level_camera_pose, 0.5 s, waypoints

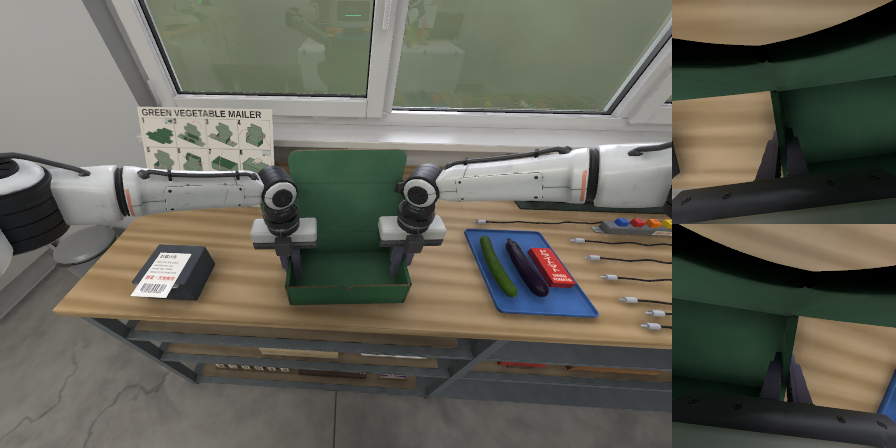R 155 515 353, 0 100 1, 100 0 3, 9. L -105 516 346, 0 100 0, 100 0 3, 9. Base. Head 0 45. Camera 542, 0 71 71, 100 0 0
R539629338500600501600500503009 L474629337500600500600500503009 B500500500 E500500

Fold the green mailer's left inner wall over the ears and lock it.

R539629338500600500600500504007 L474629337500600500600500503007 E501500
